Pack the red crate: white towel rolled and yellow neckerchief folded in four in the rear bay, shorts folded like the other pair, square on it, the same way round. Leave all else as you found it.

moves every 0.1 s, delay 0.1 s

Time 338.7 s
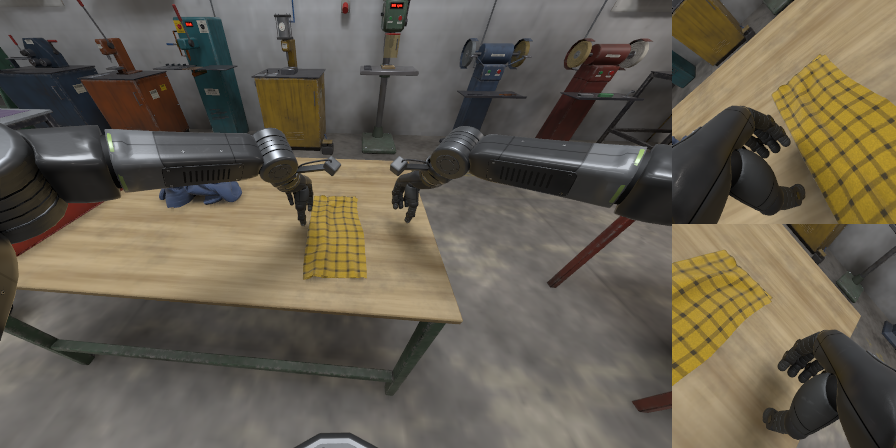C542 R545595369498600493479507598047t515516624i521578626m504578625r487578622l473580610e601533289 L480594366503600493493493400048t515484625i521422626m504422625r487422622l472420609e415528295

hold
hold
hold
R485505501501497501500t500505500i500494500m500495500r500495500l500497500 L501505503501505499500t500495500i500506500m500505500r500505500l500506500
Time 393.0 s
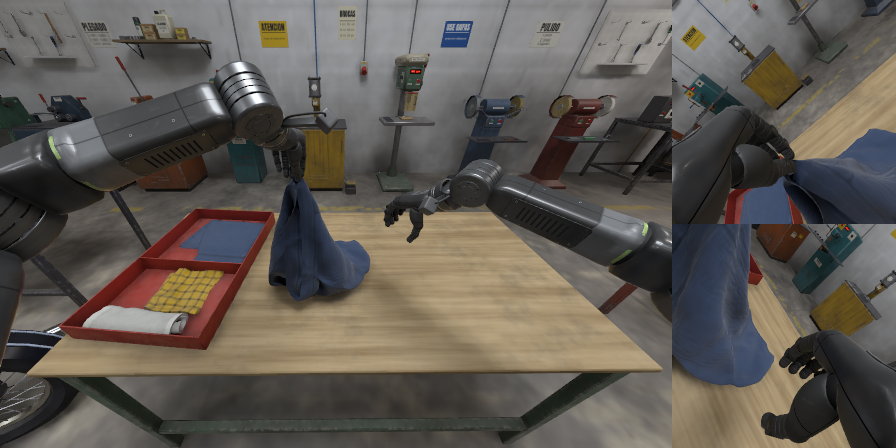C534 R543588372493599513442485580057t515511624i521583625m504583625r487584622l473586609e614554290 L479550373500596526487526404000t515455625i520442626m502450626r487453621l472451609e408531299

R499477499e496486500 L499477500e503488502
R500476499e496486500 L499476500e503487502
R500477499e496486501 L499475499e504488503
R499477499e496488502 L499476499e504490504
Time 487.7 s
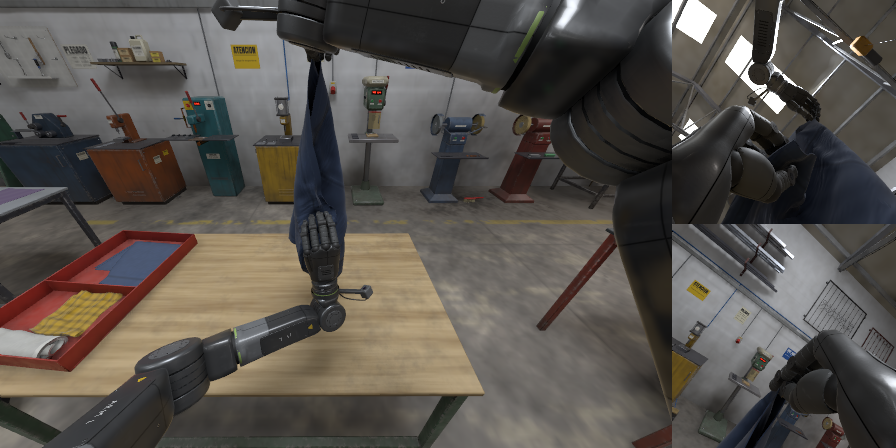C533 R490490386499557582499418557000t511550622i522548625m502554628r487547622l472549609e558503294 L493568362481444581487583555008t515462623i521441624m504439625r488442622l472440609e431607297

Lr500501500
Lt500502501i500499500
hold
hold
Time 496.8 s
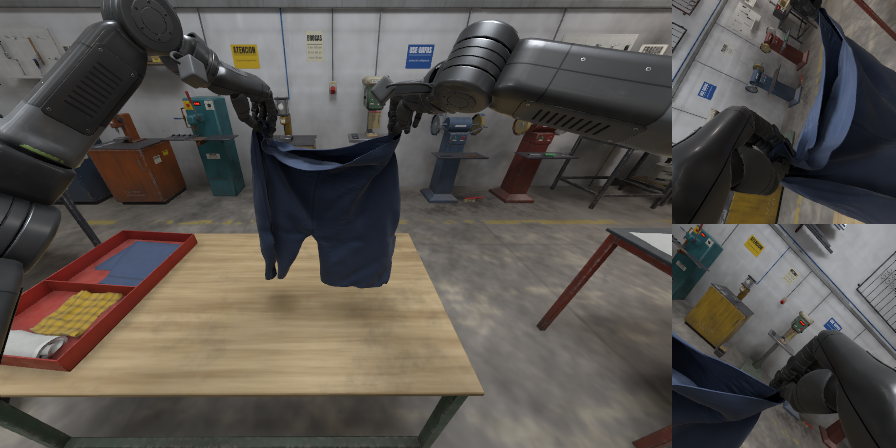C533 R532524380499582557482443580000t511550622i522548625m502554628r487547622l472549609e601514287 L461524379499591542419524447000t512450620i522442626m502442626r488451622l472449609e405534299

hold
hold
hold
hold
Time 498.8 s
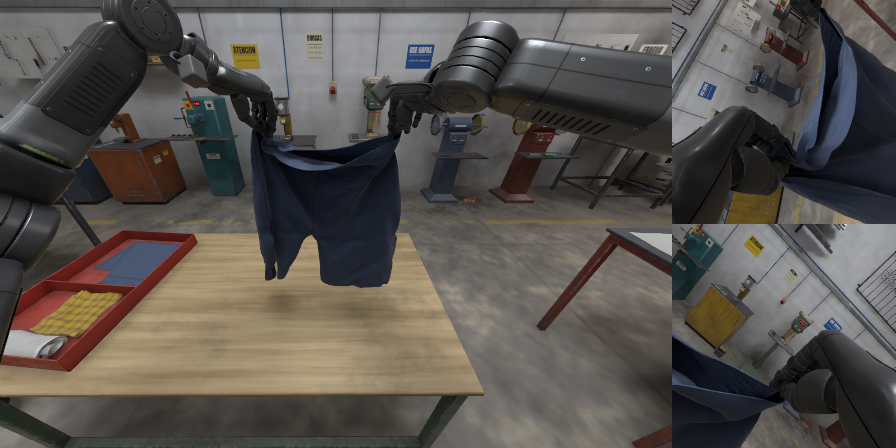C533 R532524380499582557482443580000t511550622i522548625m502554628r487547622l472549609e601514287 L461524379499591542419524447000t512450620i522442626m502442626r488451622l472449609e405534299

hold
hold
hold
hold
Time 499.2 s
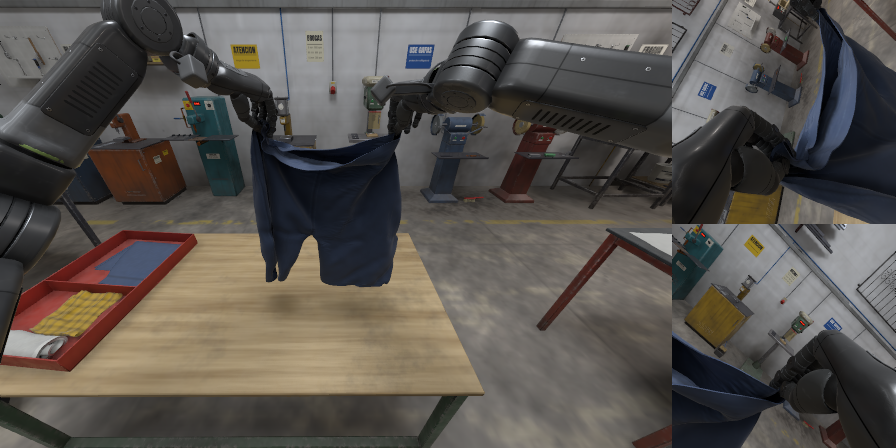C533 R532524380499582557482443580000t511550622i522548625m502554628r487547622l472549609e601514287 L461524379499591542419524447000t512450620i522442626m502442626r488451622l472449609e405534299

hold
hold
hold
hold
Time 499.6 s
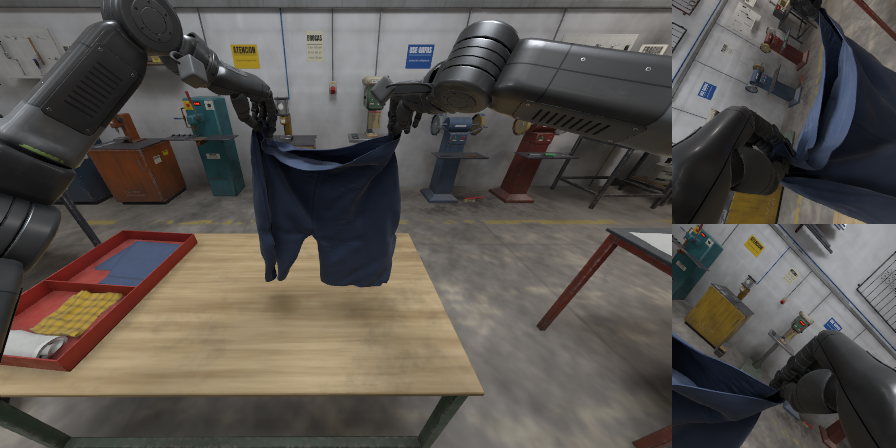C533 R532524380499582557482443580000t511550622i522548625m502554628r487547622l472549609e601514287 L461524379499591542419524447000t512450620i522442626m502442626r488451622l472449609e405534299

hold
hold
hold
hold
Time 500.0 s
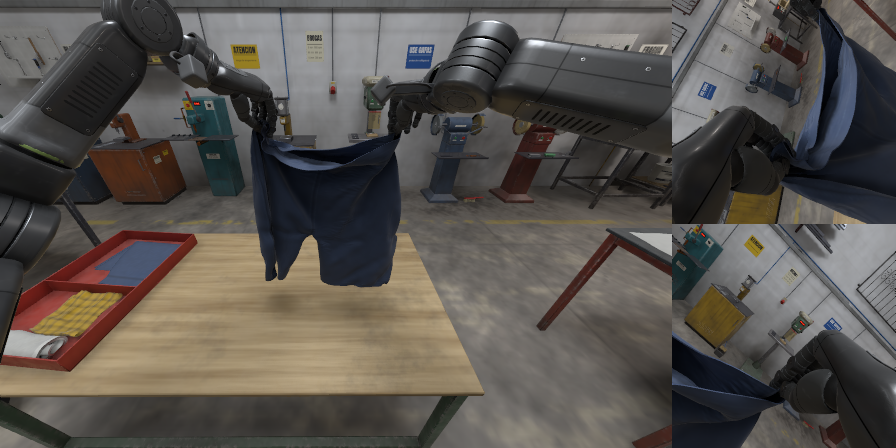C533 R532524380499582557482443580000t511550622i522548625m502554628r487547622l472549609e601514287 L461524379499591542419524447000t512450620i522442626m502442626r488451622l472449609e405534299

hold
hold
hold
hold
hold
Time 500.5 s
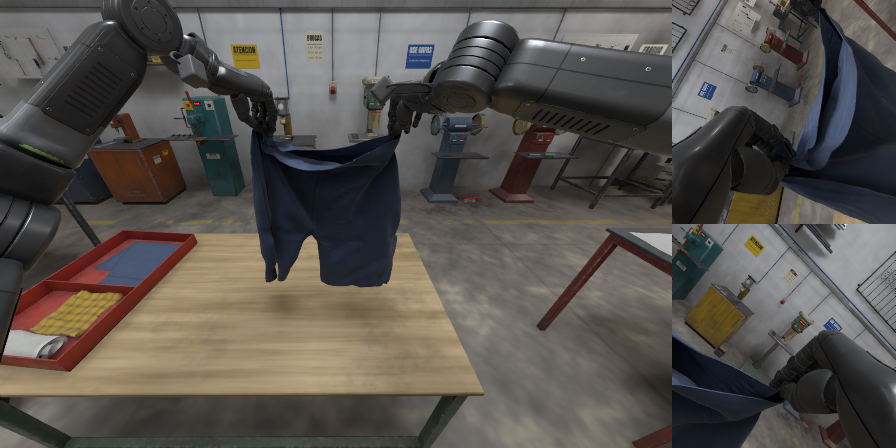C533 R532524380499582557482443580000t511550622i522548625m502554628r487547622l472549609e601514287 L461524379499591542419524447000t512450620i522442626m502442626r488451622l472449609e405534299

hold
hold
hold
hold
R501502497499501500500 L500501497499506502500
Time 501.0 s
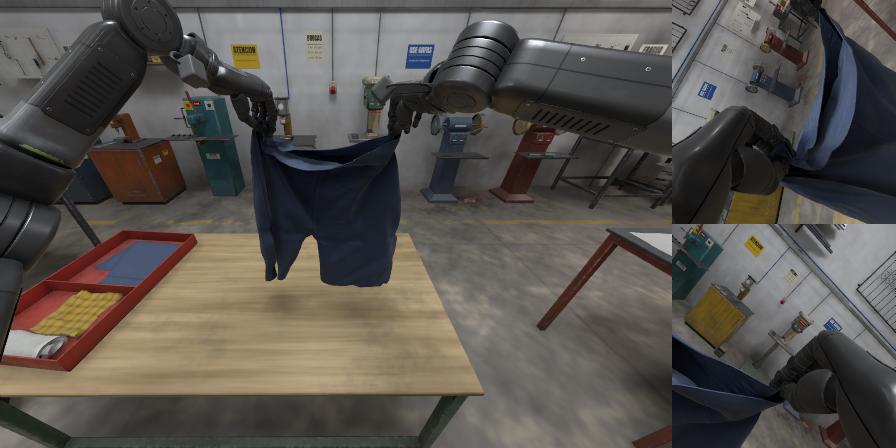C533 R532524380499582557482443580000t511550622i522548625m502554628r487547622l472549609e601514287 L461524379499591542419524447000t512450620i522442626m502442626r488451622l472449609e405534299

R502505495498502501500 L499505495498511504500
R503507494498502502500 L498507494497513505500
R503507494499502502500 L498507494497513505500
R503507494499503501500 L499506494497513505500
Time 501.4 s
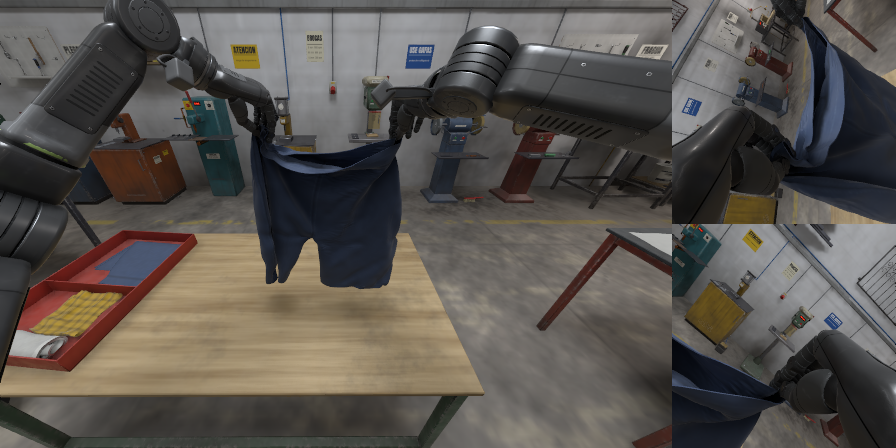C533 R533526379499583556485445582000t511550622i522548625m502554628r487547622l472549609e601515287 L460526378500592540411519458000t512450620i522442626m502442626r488451622l472449609e406534300

R503507494498503501500e501498498 L499507494497513505500
R503507494498503501500 L499507494497513505500
R502507494499502502500 L498507494497513505500
R502507494499502502500 L499507494497513505500
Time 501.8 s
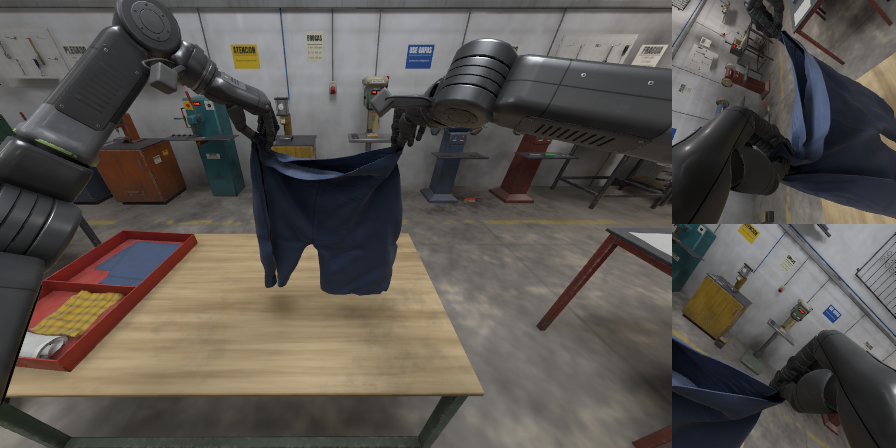C533 R534530377500584554489446584000t511550622i522548625m502554628r487547622l472549609e602515286 L460530376501593536404511475000t512450620i522442626m502442626r488451622l472449609e408534302

R503507494498503502500 L499506495497513505500
R504507494498503502500 L499506495497513505500
R503507494498503501500 L499506494497513505500
R503507494498503501500 L498507494497513505500
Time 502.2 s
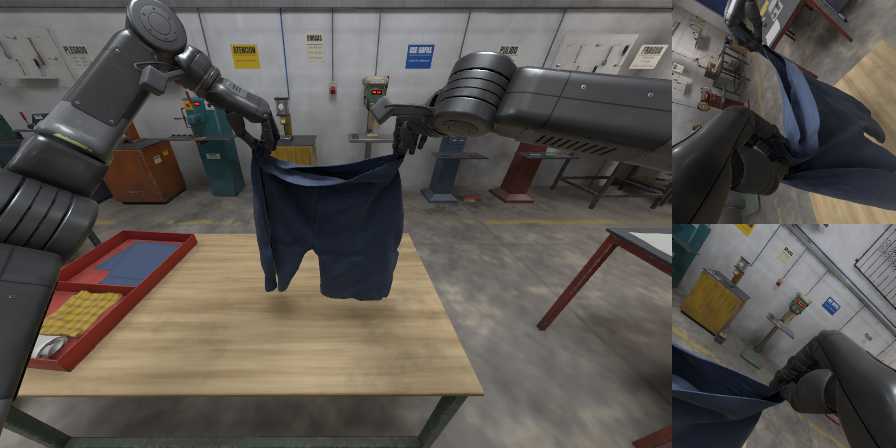C533 R535533375499585552494448585000t511550622i522548625m502554628r487547622l472549609e604516286 L459533375501595531400504492000t512450620i522442626m502442626r488451622l472449609e413534304

R502507494499503501500 L498507494497513505500
R503507494499502502500 L498507494497513505500
R503506494498502502500 L499506494497513504500
R502503496 L500503495498508503500
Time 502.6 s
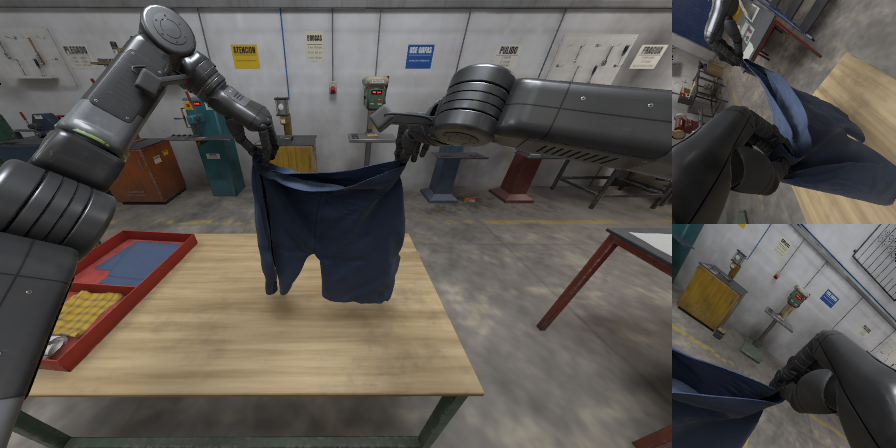C533 R537537374499586551498449586000t511550622i522548625m502554628r487547622l472549609e605517285 L459537373500596527401497511000t512450620i522442626m502442626r488451622l472449609e418532305

hold
hold
hold
hold
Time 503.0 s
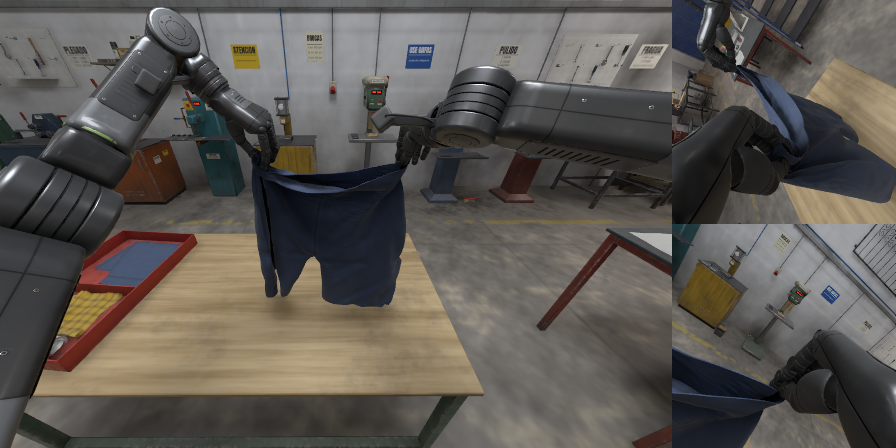C533 R537537373499587550499450587000t511550622i522548625m502554628r487547622l472549609e605517285 L459538372500597526401495516000t512450620i522442626m502442626r488451622l472449609e420532306

hold
L499499499
hold
hold
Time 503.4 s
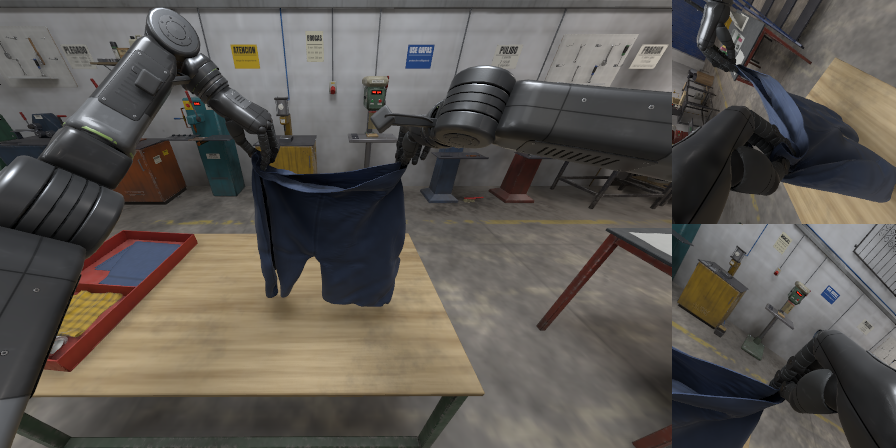C533 R537537373499587550499450587000t511550622i522548625m502554628r487547622l472549609e605517285 L458538372500597526401495516000t512450620i522442626m502442626r488451622l472449609e420532306

hold
hold
R500499498
hold
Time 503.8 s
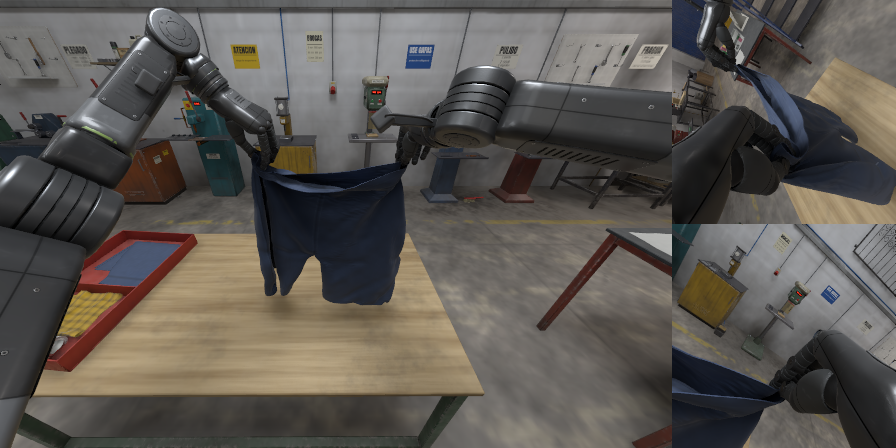C533 R537537373499587550499450587000t511550622i522548625m502554628r487547622l472549609e605517285 L458538372500597526401495516000t512450620i522442626m502442626r488451622l472449609e420532306

hold
hold
hold
hold
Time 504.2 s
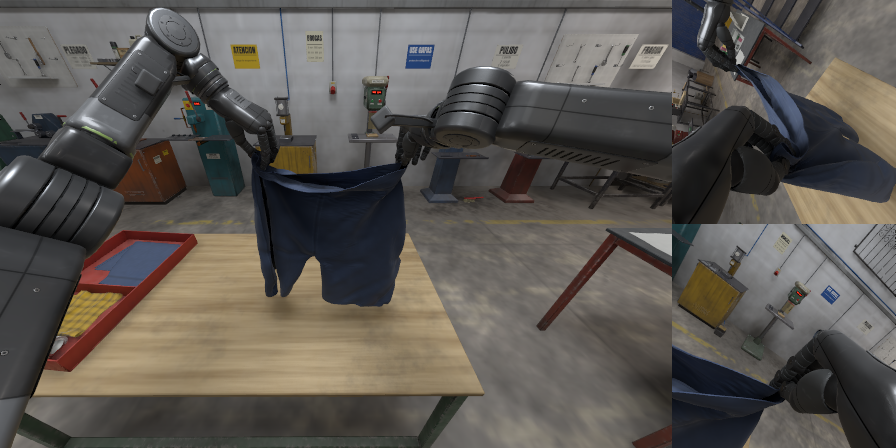C533 R537538373499587550499450587000t511550622i522548625m502554628r487547622l472549609e605517285 L458538372500597526401495516000t512450620i522442626m502442626r488451622l472449609e420532306

hold
hold
hold
hold
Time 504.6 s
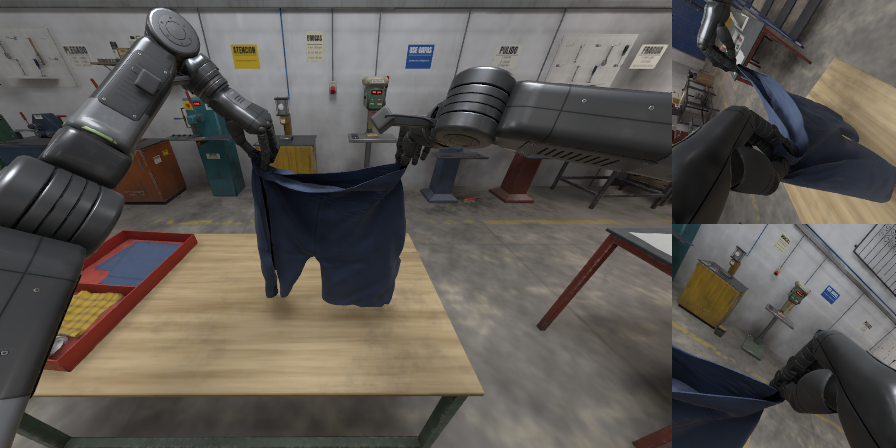C533 R537538373499587550499450587000t511550622i522548625m502554628r487547622l472549609e605517285 L458538372500597526401495516000t512450620i522442626m502442626r488451622l472449609e420532306

hold
hold
hold
hold
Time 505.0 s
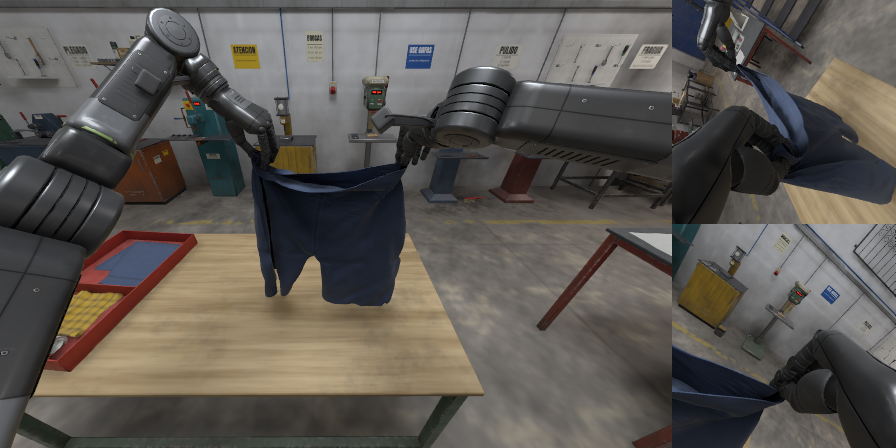C533 R537538373499587550499450587000t511550622i522548625m502554628r487547622l472549609e605517285 L458538372500597526401495516000t512450620i522442626m502442626r488451622l472449609e420532306

hold
hold
hold
hold
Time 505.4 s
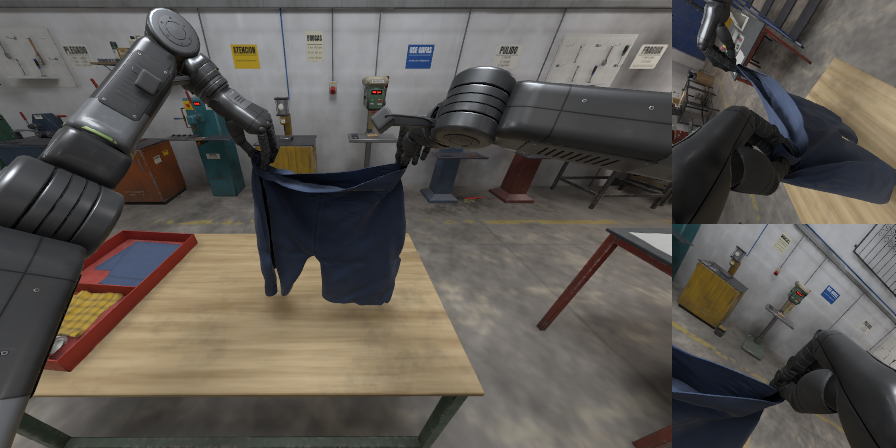C533 R537538373499587550499450587000t511550622i522548625m502554628r487547622l472549609e605517285 L458538372500597526401495516000t512450620i522442626m502442626r488451622l472449609e420532306

hold
hold
hold
hold
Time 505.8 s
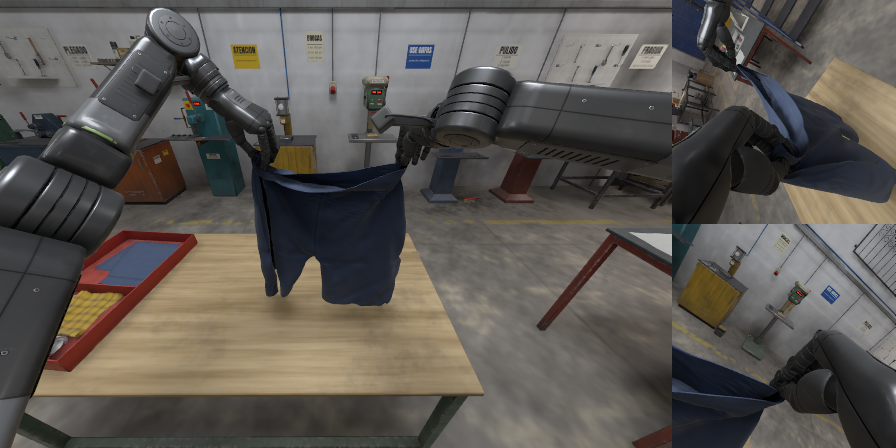C533 R537538373499587550499450587000t511550622i522548625m502554628r487547622l472549609e605517285 L458538372500597526401495516000t512450620i522442626m502442626r488451622l472449609e420532306

hold
hold
hold
hold
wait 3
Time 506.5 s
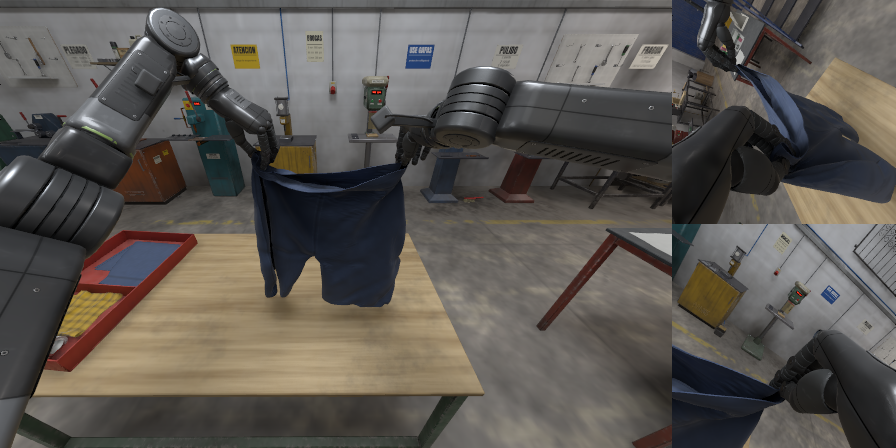C533 R537538373499587550499450587000t511550622i522548625m502554628r487547622l472549609e605517285 L458538372500597526401495516000t512450620i522442626m502442626r488451622l472449609e420532306

hold
hold
hold
hold
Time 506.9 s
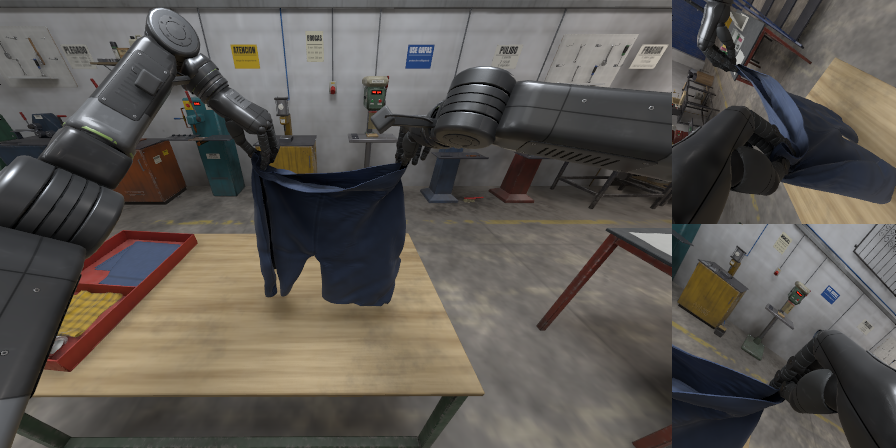C533 R537538373499587550499450587000t511550622i522548625m502554628r487547622l472549609e605517285 L458538372500597526401495516000t512450620i522442626m502442626r488451622l472449609e420532306

hold
hold
R498500496503500500500 L498500495505497497500e478509495
R497501493505500500500 L496501492510493495500
R495502491506500499500 L493503489512491493500
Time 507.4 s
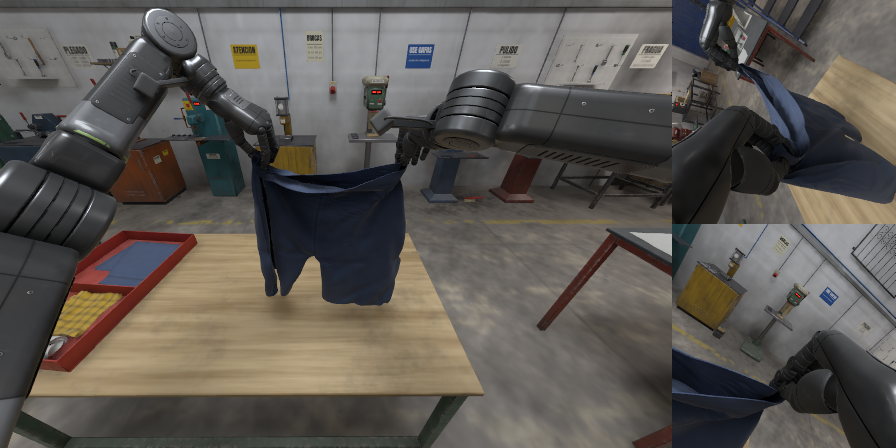C533 R536538373499586551499449586000t511550622i522548625m502554628r487547622l472549609e605517285 L458538372500596528401496514000t512450620i522442626m502442626r488451622l472449609e417533305

R494501490506500499500 L493502489512491493500
R495502491506499499500 L494502489512491493500
R497502492506499500500 L496502490512491493500
R498503492506499500500e502501499 L497502491512491493500
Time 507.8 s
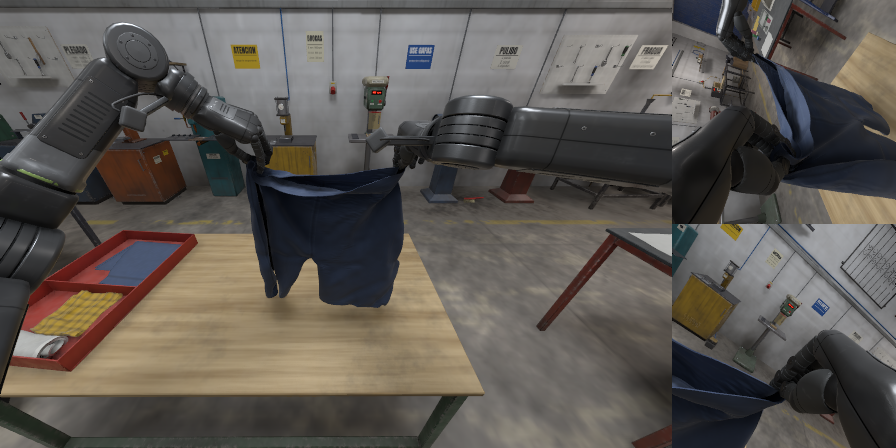C532 R535539370500581559497441581000t511550622i522548625m502554628r487547622l472549609e607519285 L456539369504589546400505500000t512450620i522442626m502442626r488451622l472449609e401542300

R497502492506500500500 L496502491512491493500
R497501492506500500500 L496503490512491493500
R496502491506499500500 L495503490512491493500
R497502491506499499500 L496503491512492493500
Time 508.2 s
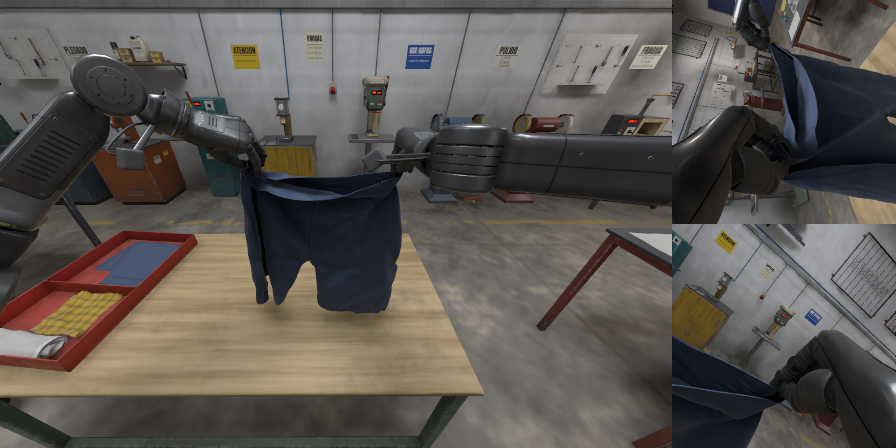C532 R533540368499576565497435576000t511550622i522548625m502554628r487547622l472549609e607519285 L455541366506579561402516489000t512450620i522442626m502442626r488451622l472449609e389550292

R497502492506499499500 L497502491512492493500
R497503492506500500500 L497503491512491493500
R497503492506500500500 L497503491512491493500
R497503492507499499500 L496503491512491494500
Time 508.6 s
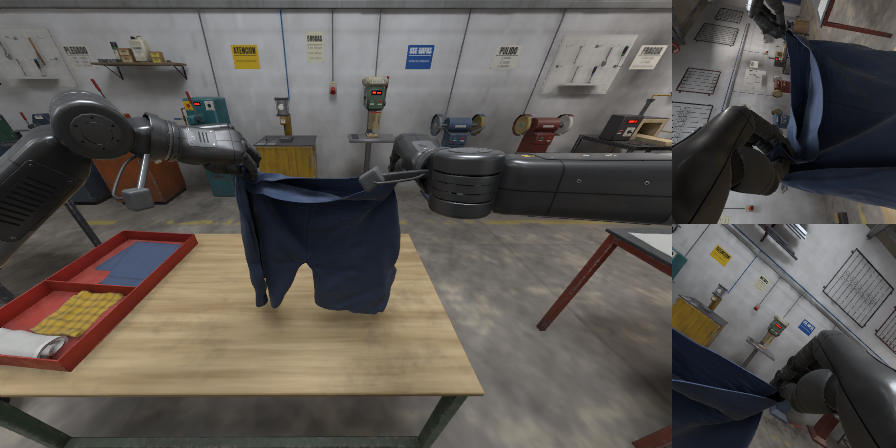C532 R532542365499570571496429570000t511550622i522548625m502554628r487547622l472549609e608521286 L453542364505567574406528480000t512450620i522442626m502442626r488451622l472449609e381557284

R497502492507499499500 L496502491512491494500
R497502492506499500500 L497503492512491493500
R497502492505500500500 L498503492512492494500
R498501494504500500500 L499501494508495496500
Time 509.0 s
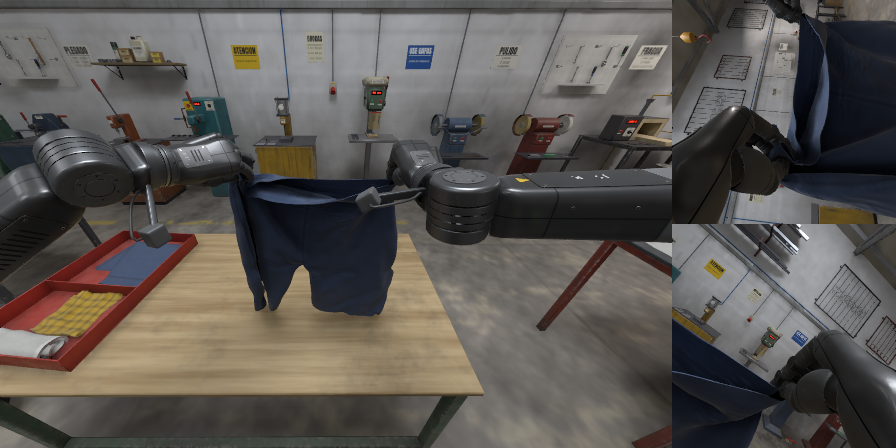C532 R530543363499564577494423564000t511550622i522548625m502554628r487547622l472549609e609523287 L451543361500554584412540475000t512450620i522442626m502442626r488451622l472449609e375561276

Re499499500 L500499497
hold
hold
hold
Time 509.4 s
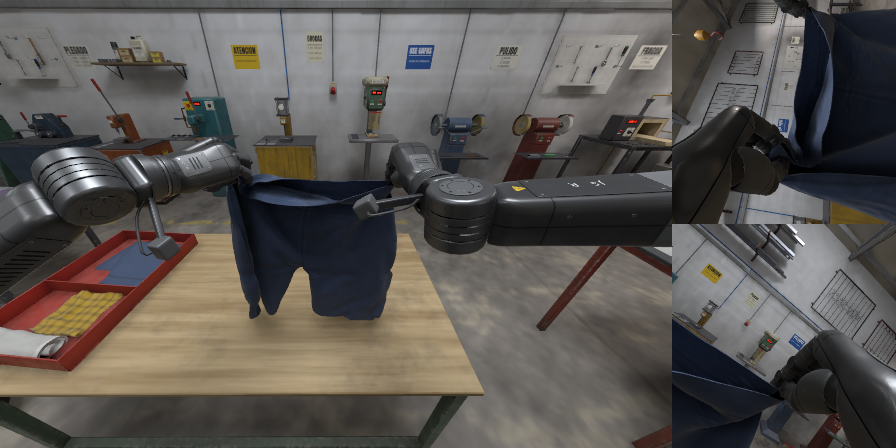C532 R530543362499562579494421561000t511550622i522548625m502554628r487547622l472549609e608523287 L451543361499550587414543474000t512450620i522442626m502442626r488451622l472449609e374563273

hold
hold
L501498498
hold
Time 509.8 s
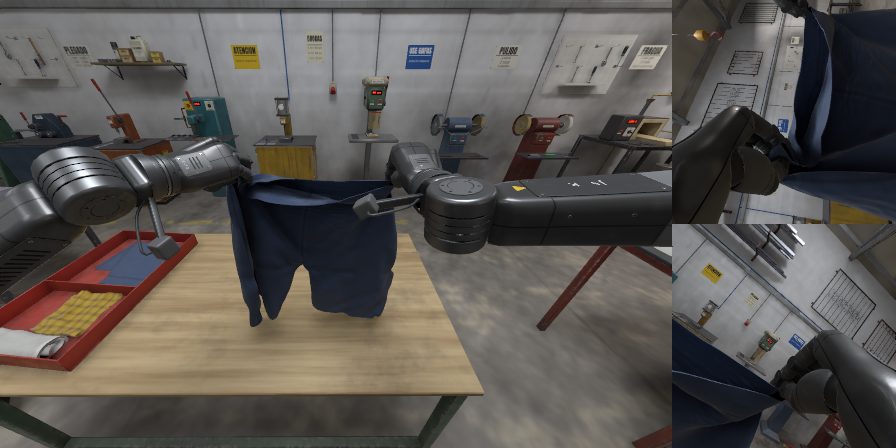C532 R530543362499562579494421562000t511550622i522548625m502554628r487547622l472549609e608523287 L451543361499550587414543474000t512450620i522442626m502442626r488451622l472449609e374563273

hold
hold
hold
hold
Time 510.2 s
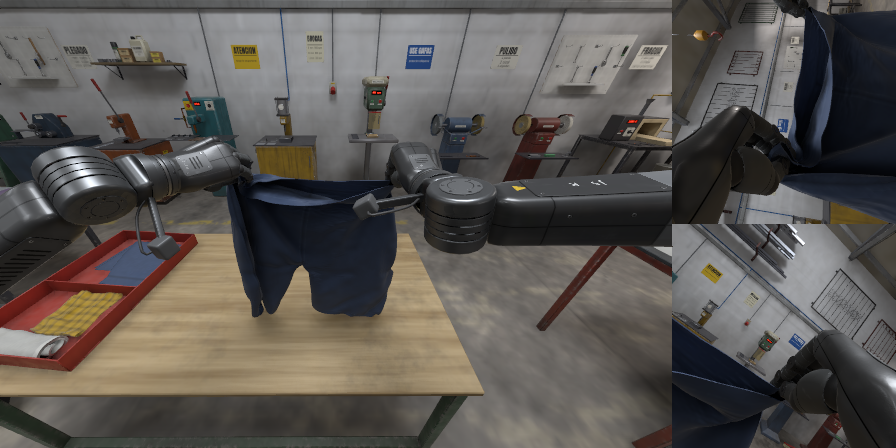C532 R530543362499562579494421562000t511550622i522548625m502554628r487547622l472549609e608523287 L451543361499550587414543474000t512450620i522442626m502442626r488451622l472449609e374563273

hold
hold
hold
hold
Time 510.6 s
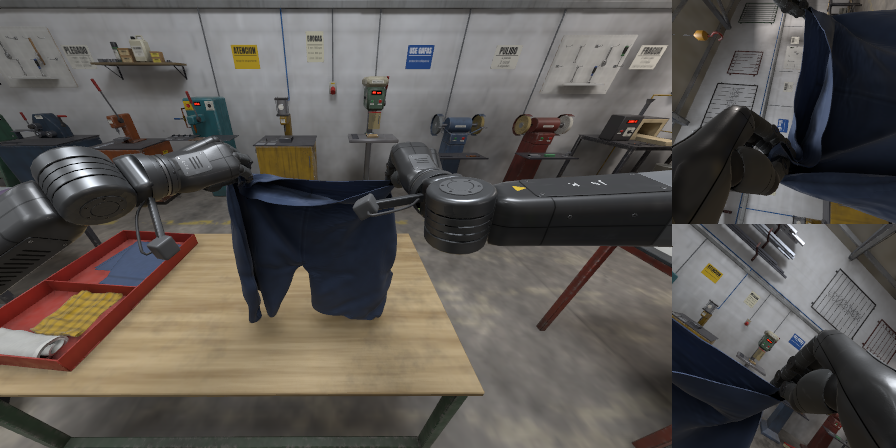C532 R530543362499562579494421562000t511550622i522548625m502554628r487547622l472549609e608523287 L451543361499550587414543474000t512450620i522442626m502442626r488451622l472449609e374563273

hold
hold
hold
hold
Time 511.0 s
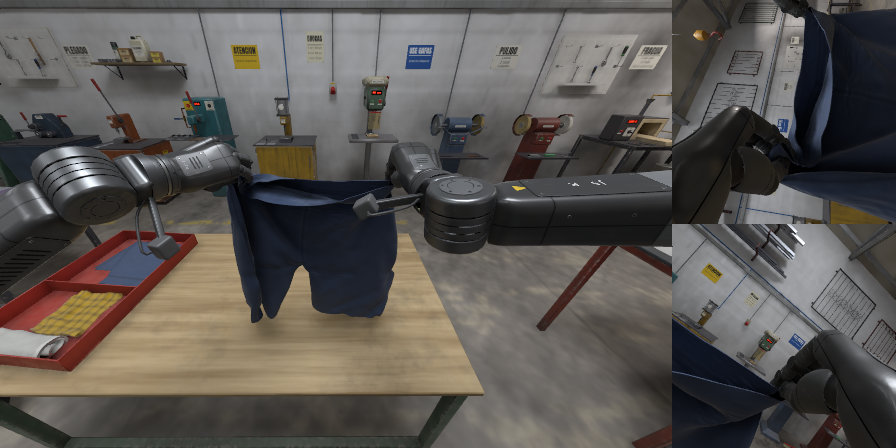C532 R530543362499562579494421562000t511550622i522548625m502554628r487547622l472549609e608523287 L451543361499550587414543474000t512450620i522442626m502442626r488451622l472449609e374563273

hold
hold
hold
hold
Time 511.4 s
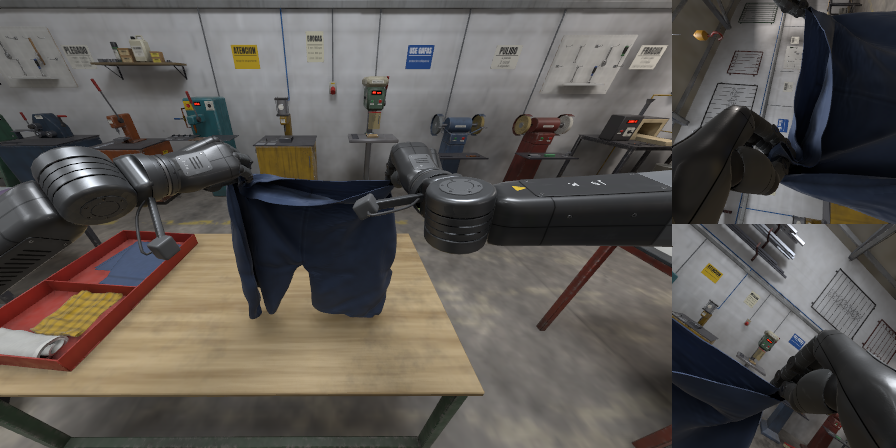C532 R530543362499562579494421562000t511550622i522548625m502554628r487547622l472549609e608523287 L451543361499550587414543474000t512450620i522442626m502442626r488451622l472449609e374563273

hold
hold
hold
hold
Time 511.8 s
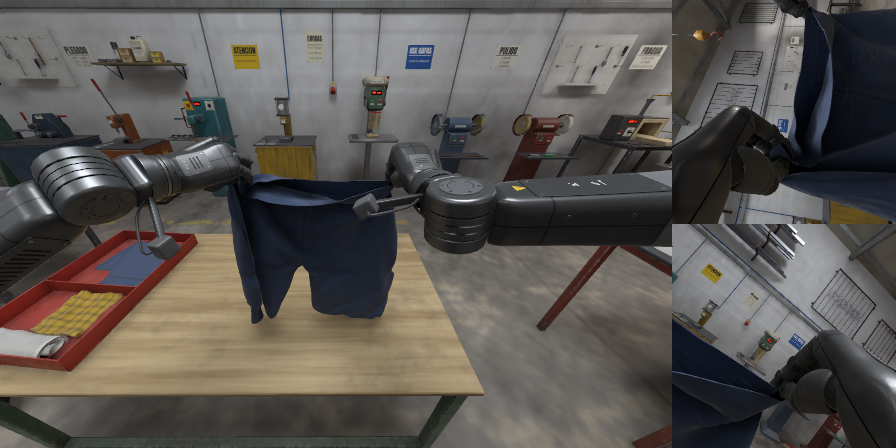C532 R530543362499562579494421562000t511550622i522548625m502554628r487547622l472549609e608523287 L451543361499550587414543474000t512450620i522442626m502442626r488451622l472449609e374563273

hold
hold
hold
hold
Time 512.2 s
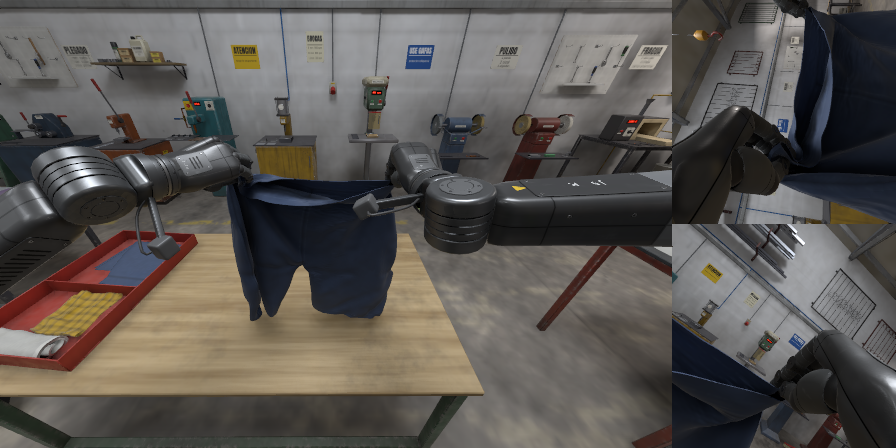C532 R530543362499562579494421562000t511550622i522548625m502554628r487547622l472549609e608523287 L451543361499550587414543474000t512450620i522442626m502442626r488451622l472449609e374563273

hold
hold
hold
hold
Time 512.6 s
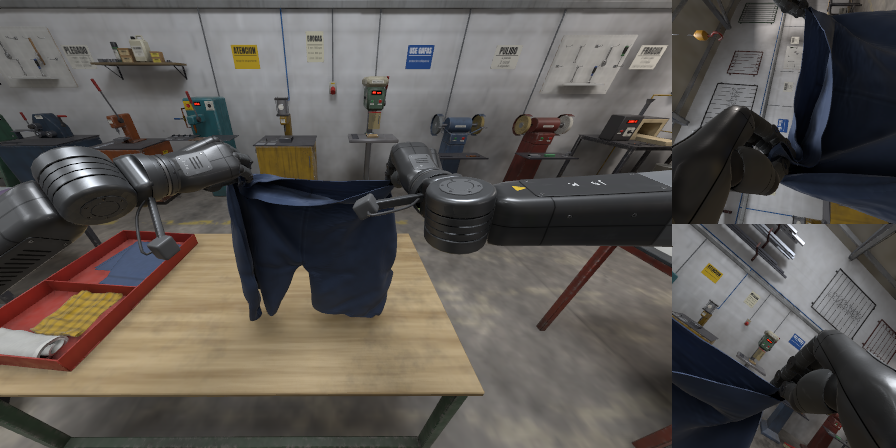C532 R530543362499562579494421562000t511550622i522548625m502554628r487547622l472549609e608523287 L451543361499550587414543474000t512450620i522442626m502442626r488451622l472449609e374563273

hold
hold
hold
hold
